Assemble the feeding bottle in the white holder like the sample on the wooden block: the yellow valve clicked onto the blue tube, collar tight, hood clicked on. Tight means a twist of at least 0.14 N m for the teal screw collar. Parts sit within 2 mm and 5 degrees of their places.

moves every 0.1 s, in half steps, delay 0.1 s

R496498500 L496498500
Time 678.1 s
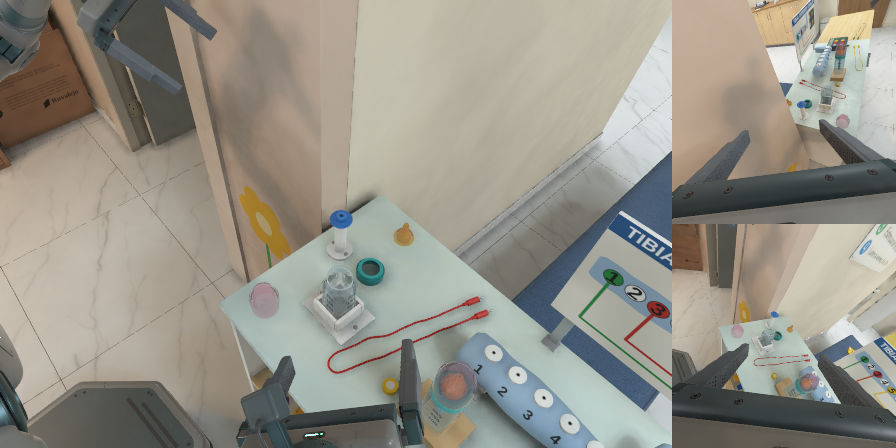C552 R508638305517559579595470502128e477668208 L445631435577562486470516406128e338647473

B500497500
B499488500
B498475500
B496462500
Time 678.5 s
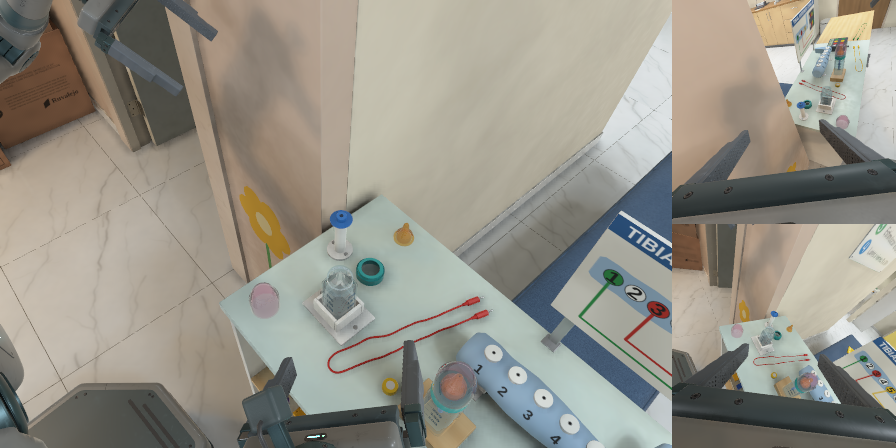C552 R512637301517559579595470502128e480668205 L449631431577562486470516406128e341647469

B495452500
B495443500
B495437500
B494434500
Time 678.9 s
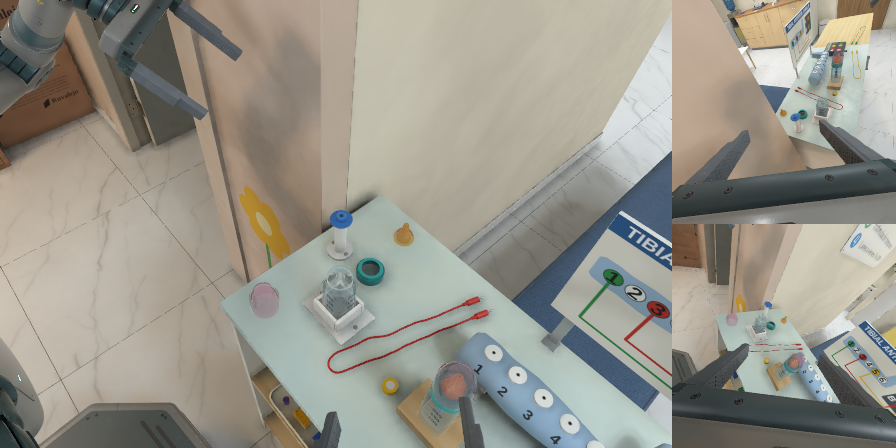C552 R529638281517559579595470502128e495668187 L465631412577562486470516406128e356647452

B494434500
B494436500
B494439500
B495446500
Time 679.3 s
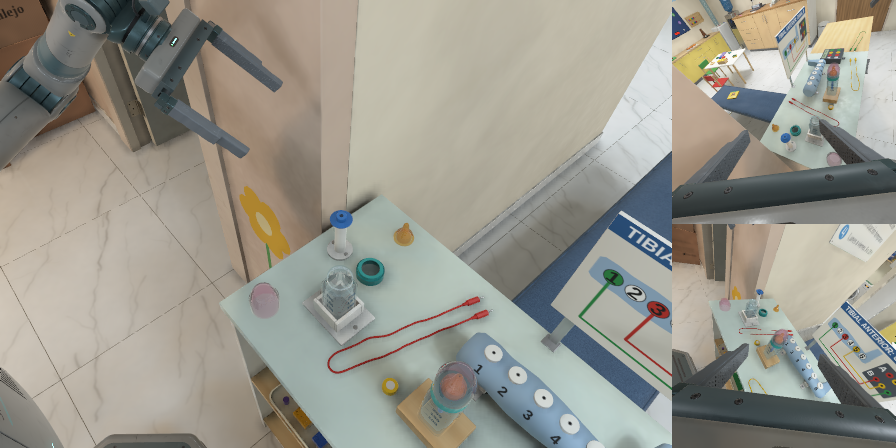C552 R546638260517559579596470502128e513668167 L483631391577563486470516406128e374647431

B496455500
B497466500
B498477500
B499490500
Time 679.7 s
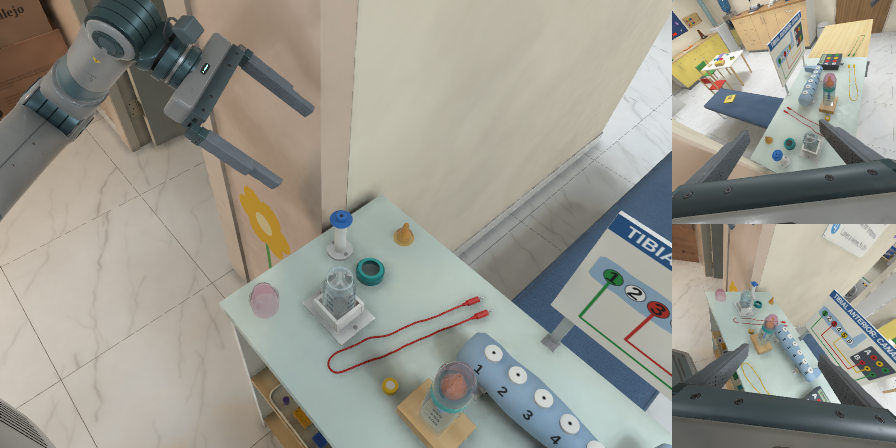C552 R554638251516559579596470502128e523668155 L491631382577563486470516406128e384647420

hold
hold
hold
hold
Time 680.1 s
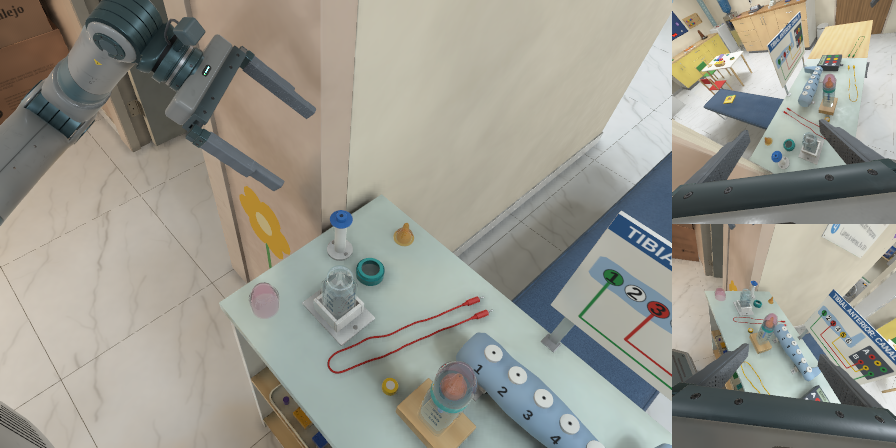C552 R554637252517559579595470502128e523668155 L490631382577562486470516406128e384647420

hold
hold
hold
hold
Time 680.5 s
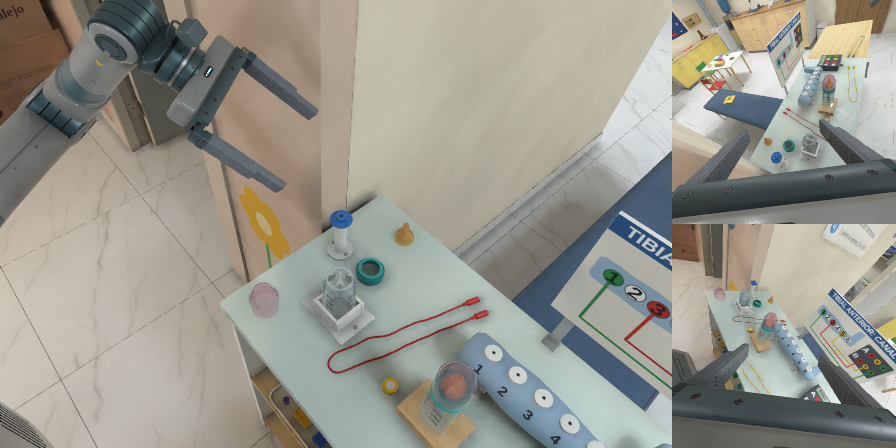C552 R554638251517559579595470502128e523668155 L491631381577563486470516406128e384647419

L501510492500502502497
L510524481500502504489
L522550464501504508500
L532570451501506510491
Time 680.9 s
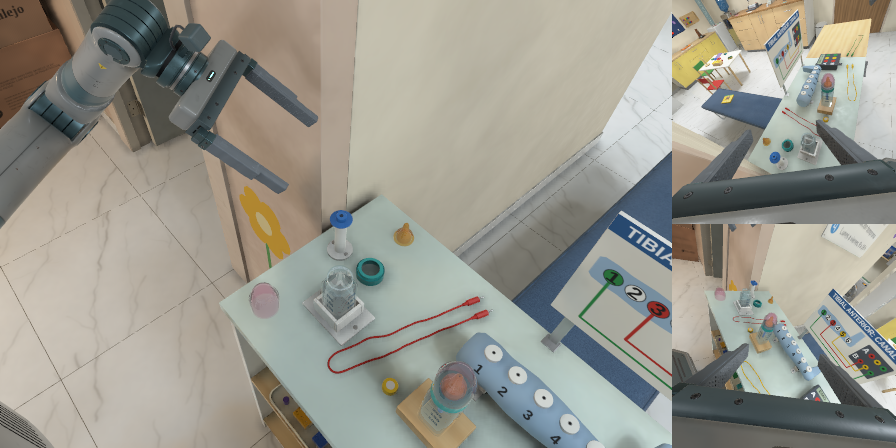C552 R554638251517559579595470502128e523668155 L494636378575565485468515406108e387648419

L537586442501508512500
L542596434500508514490
L544600433502508514500
L545602429502510514491
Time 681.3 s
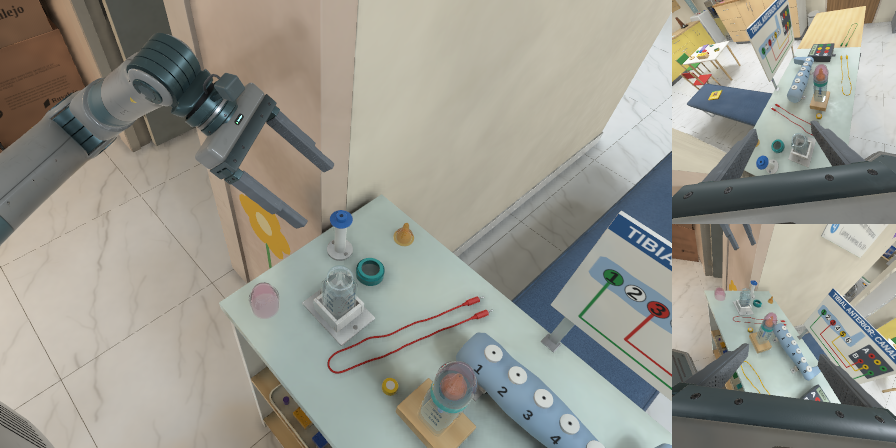C552 R554638251517559579595470502128e523668155 L500650369570570482463513408098e395654416

L545604429502510516500
L545604429500510516491
L544602431500508516500
L544602431500508514491
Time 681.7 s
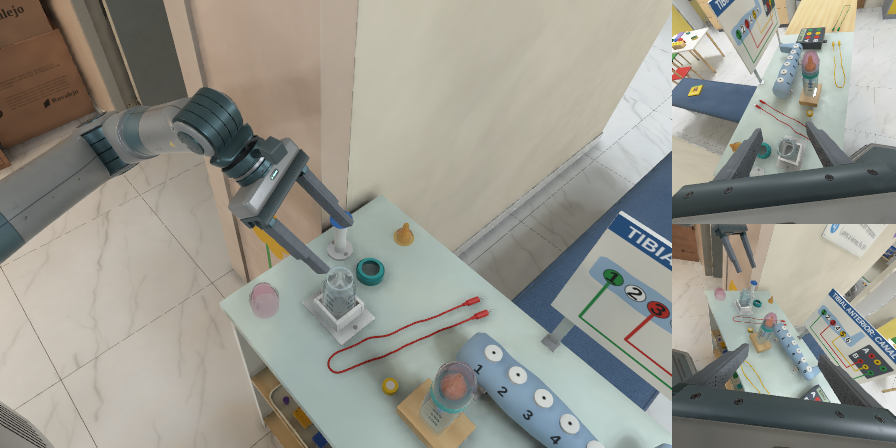C552 R554638251517559579595470502128e523668155 L509669356561577479457510410071e406660411

L544600431502508514500
L544602431502510514490
L545602429500510516500
L546602431500510516491
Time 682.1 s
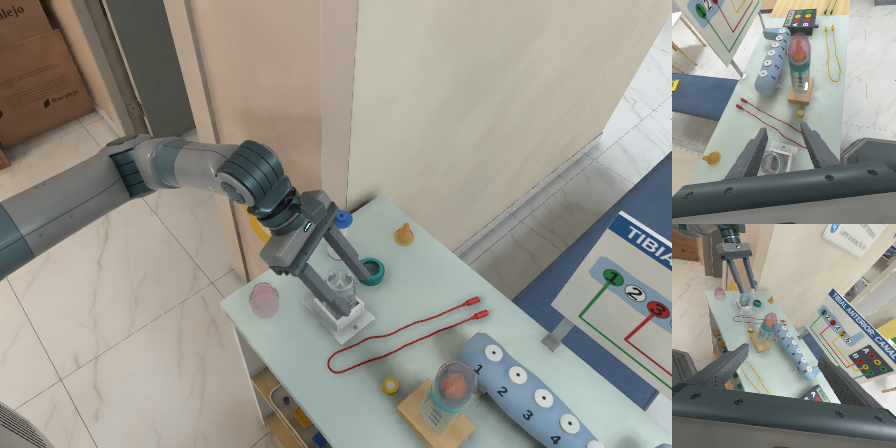C552 R554638251517559579595470502128e523668155 L516684346554581477452507413061e417667404

L544602431500508516500
L544602433502508514496
L541602438502508514500
L536598450501508512500
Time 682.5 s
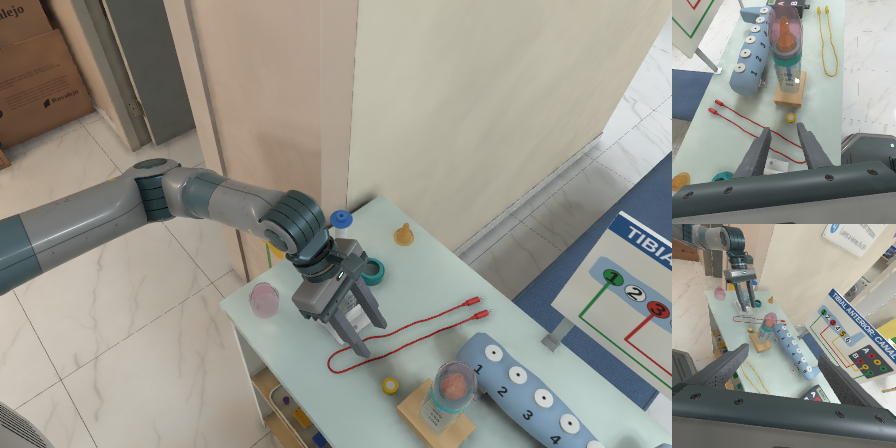C552 R554638251517559579595470502128e523668155 L524701335544586475447502415048e427673395

L526580465501506510500
L517560478501504506500
L507534489
L502514496500502502500
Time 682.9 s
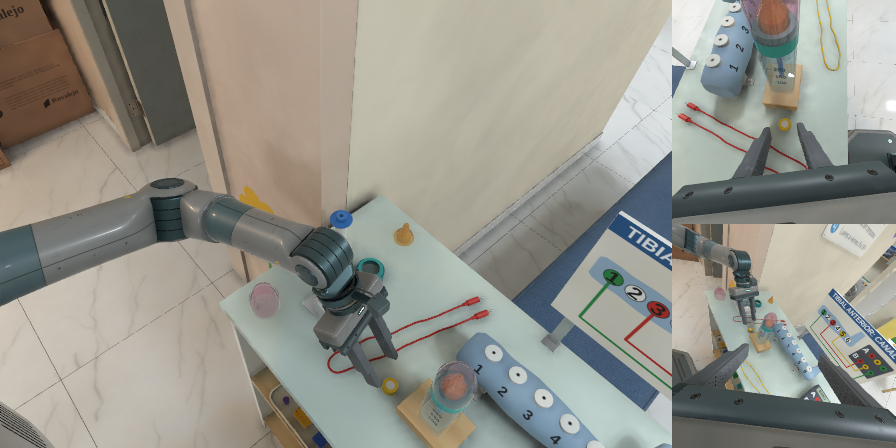C552 R554638251517559579595470502128e523668155 L528713330539588474444500417048e431677390

hold
hold
hold
hold
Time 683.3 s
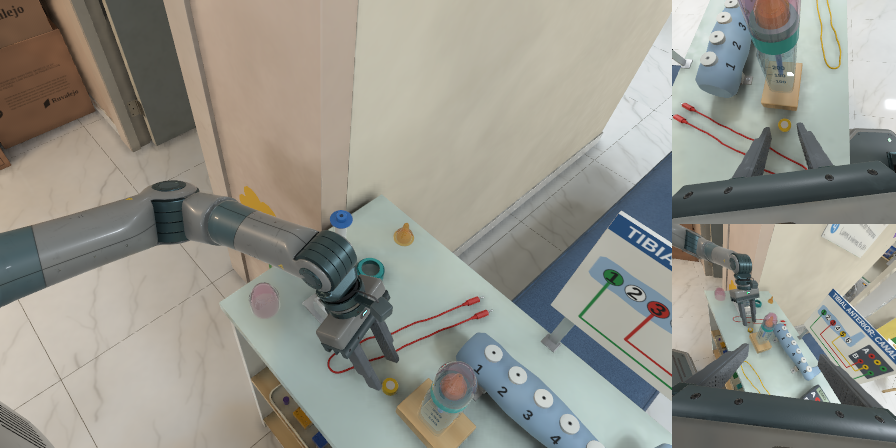C552 R554638251517559579595470502128e523668155 L528714330539588473444499417048e432678390

hold
hold
hold
L494496499
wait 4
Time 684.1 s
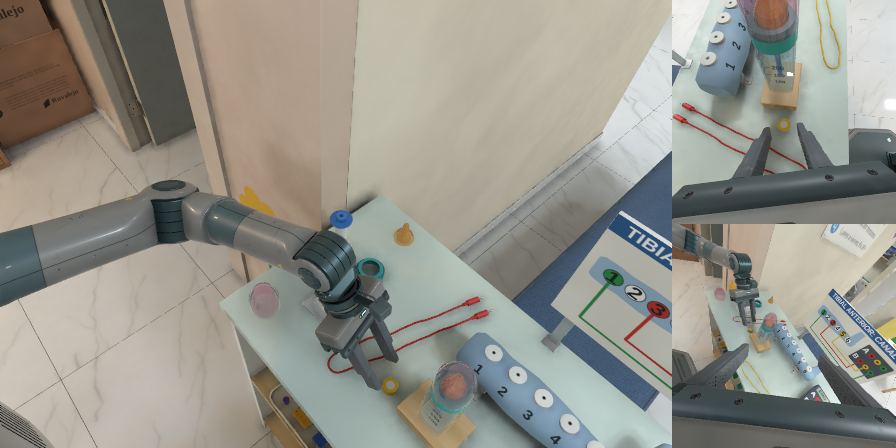C552 R554638251517559579595470502128e523668155 L528713330539588473444500417048e432678390

L504508496
L511518491500500498500
L518532484
L523540479
L523540479
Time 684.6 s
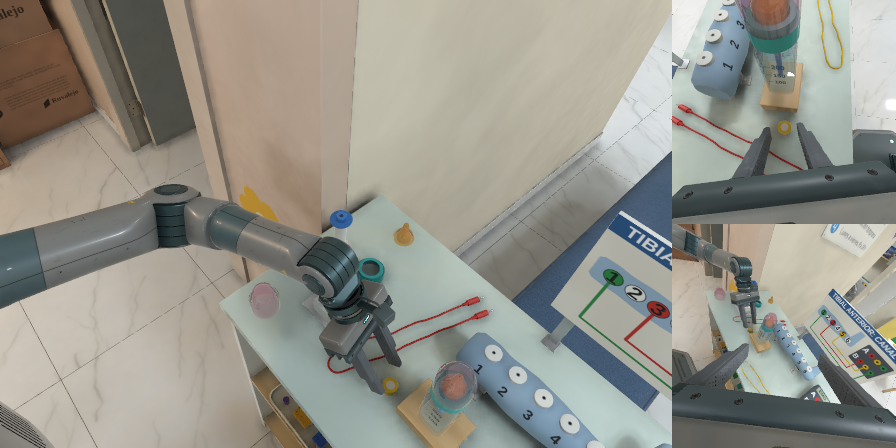C552 R554638251517559579595470502128e523668155 L530718328539588473444500417048e433680387

L518534484
L511520491
hold
hold
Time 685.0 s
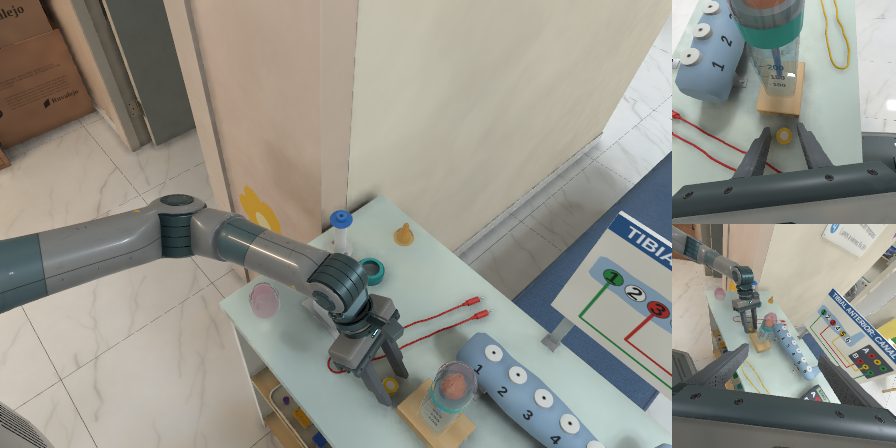C552 R554638251517559579595470502128e523668155 L533722326539588473444500417048e434682385

hold
L498498500502500500460
L498498500502500500460
L498498500500500500464
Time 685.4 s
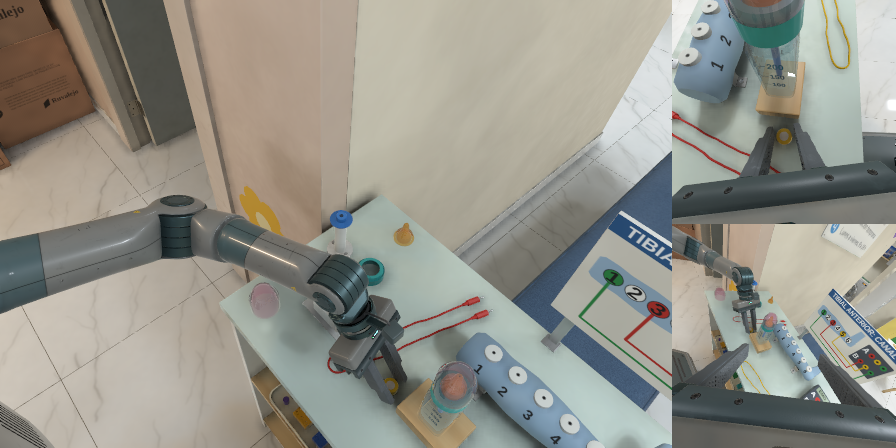C552 R554638251517559579595470502128e523668155 L533722326539588474444500417027e435682385

hold
hold
hold
L498482500500494500500
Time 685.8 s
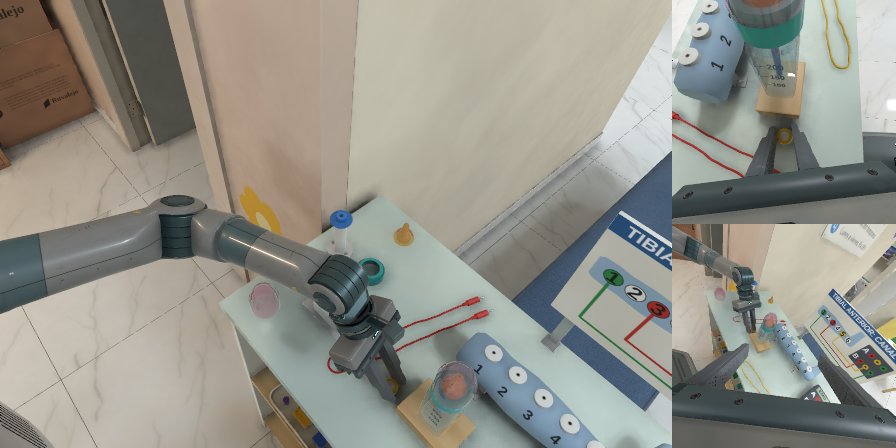C552 R554638251517559579595470502128e523668155 L533723326539588474444500417027e435682385

L498464502500490500500
L497432506500482498500
L494408513500474498500
L488388531500466500500
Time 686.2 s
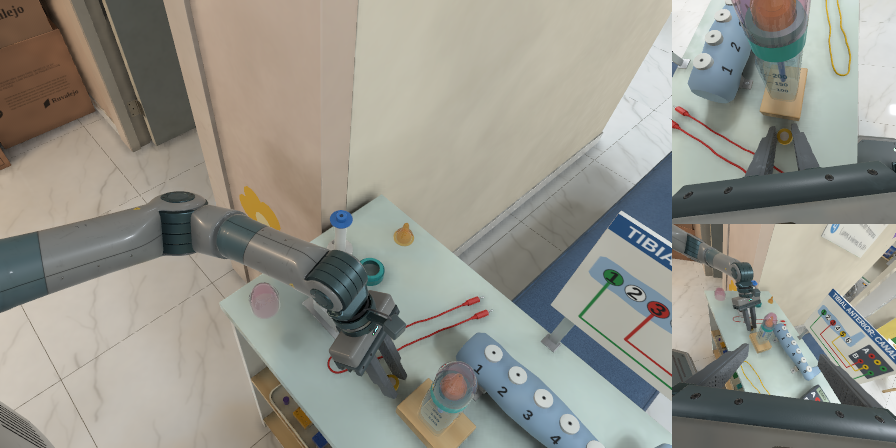C552 R554638251517559579595470502128e523668155 L533714327542588477451500413027e436678386

L480382546500462500500
L470384563500460500500e496446530
L463394578500460500500
L457408592500460500500
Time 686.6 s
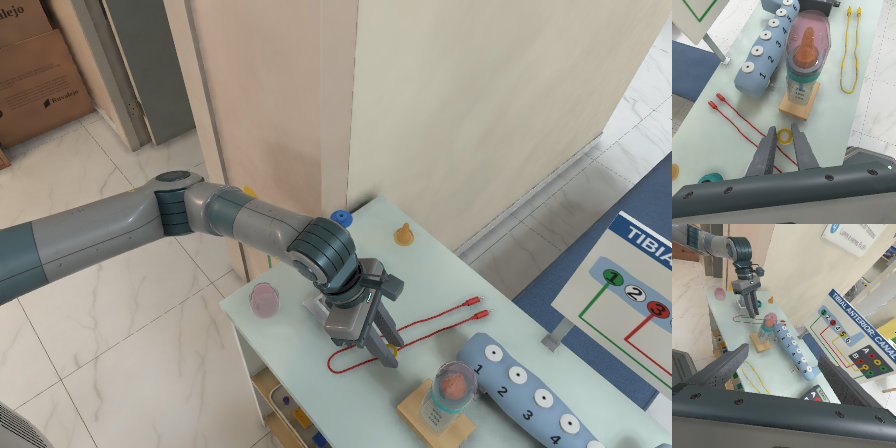C552 R554638251517559579595470502128e523668155 L529696336546588487472500404027e435669391

L454418603500462500500
L449430609500462500500
L446438613500462502500
L444452618500462502500
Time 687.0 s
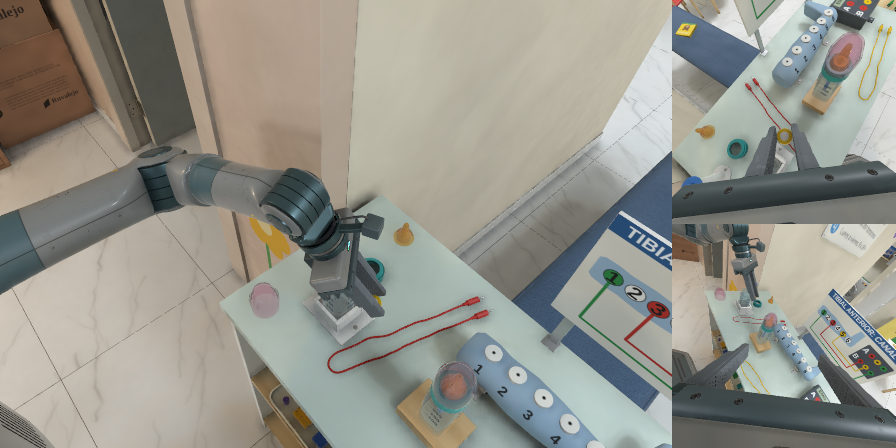C552 R554638251517559579595470502128e523668155 L521682356548588498496500400027e428663399

L443462622500462500500
L441478626502462500500
L439492626502462500500
L439504626500462500500
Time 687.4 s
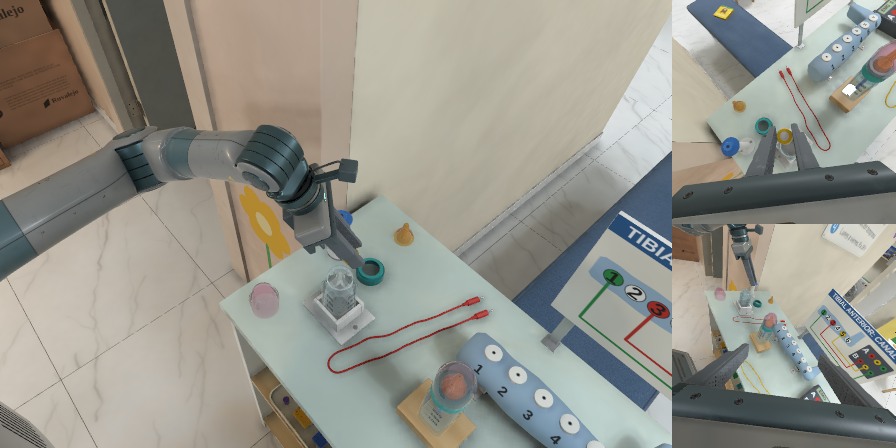C552 R554638251517559579595470502128e523668155 L512679376547588508517500402027e417660407

L439514624500462500500
L442524618500464500500
L447528607502466500500
L463534576502472500500
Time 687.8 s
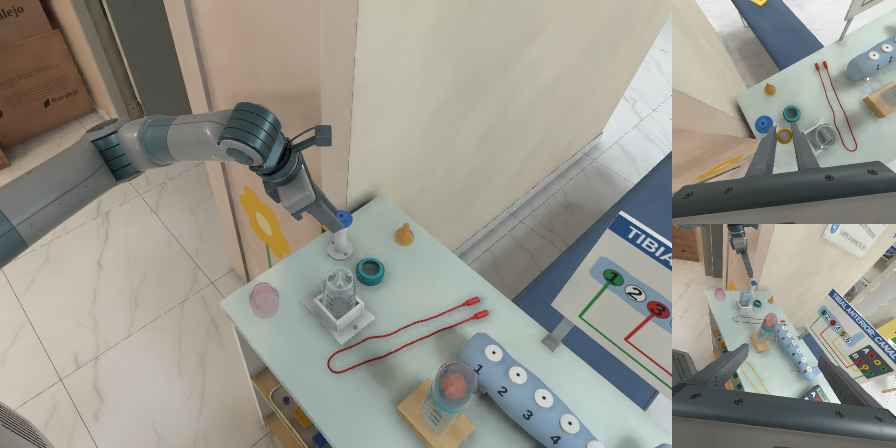C552 R554638251517559579595470502128e523668155 L503683395544588517537500407027e404661412

L477536546500478500500
L490530519500486500500
hold
hold
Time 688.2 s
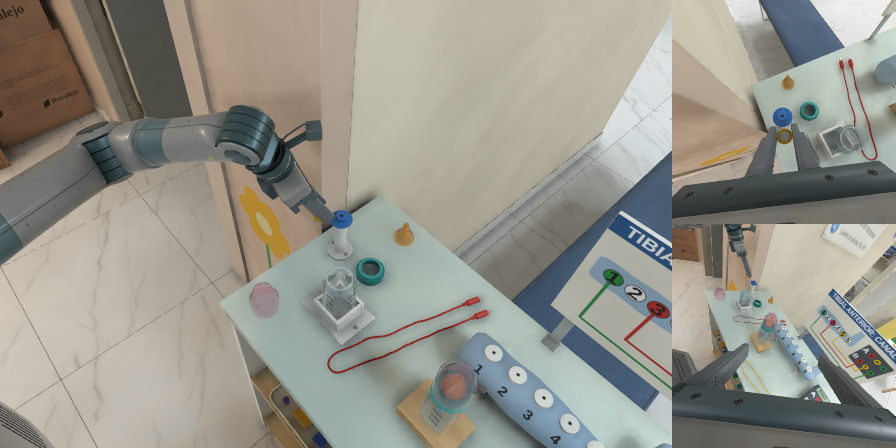C552 R554638251517559579595470502128e523668155 L501687399543588521544500410027e401664412

hold
hold
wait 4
L511496507
L526496515
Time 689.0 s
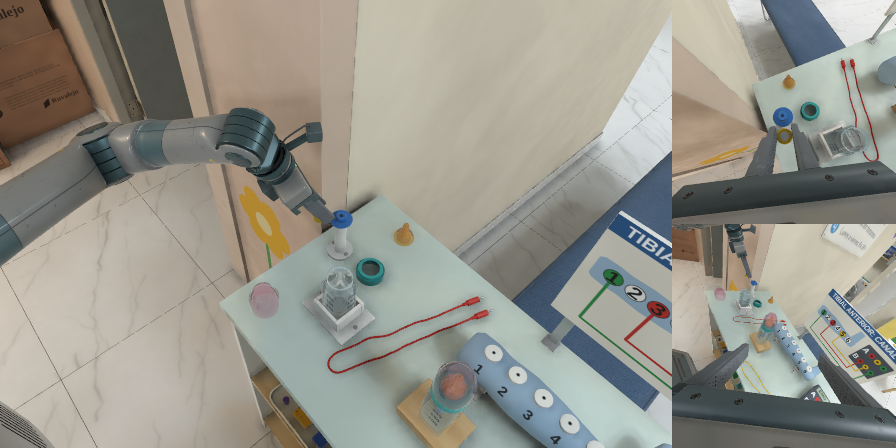C552 R554638251517559579595470502128e523668155 L501688399543588521544500410027e401664412

L544496523
L551500526500500500500
L546510523
L530520518
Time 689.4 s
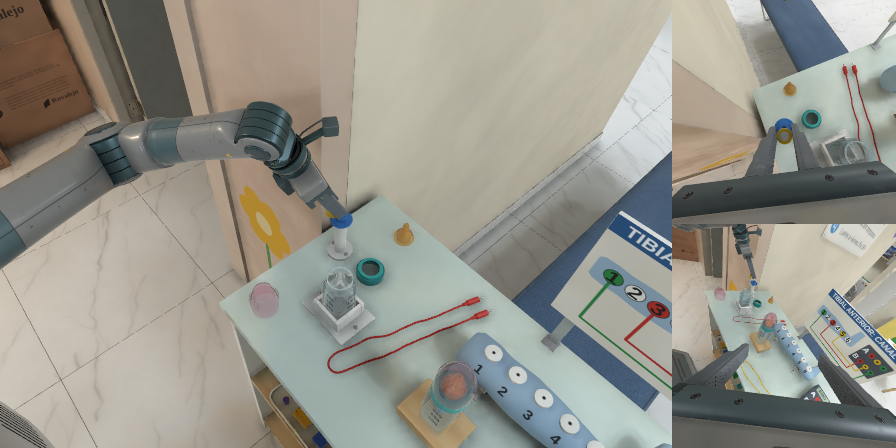C552 R554638251517559579595470502128e523668155 L510688403542588520544500410027e406663410

L515528510
L504532504500500500500
L500530502
L500528502
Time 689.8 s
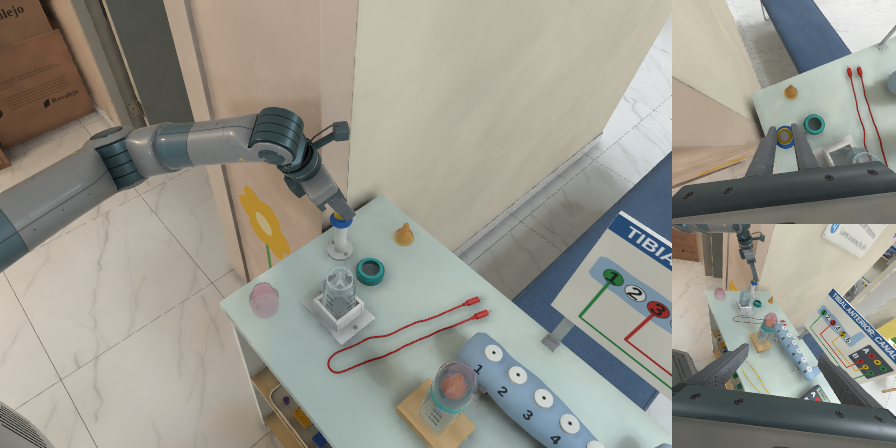C552 R554638251517559579595470502128e523668155 L512693404542588520544500410027e407665410

L500528502500500502500
L500534502
L500538504
L502544504498500502500
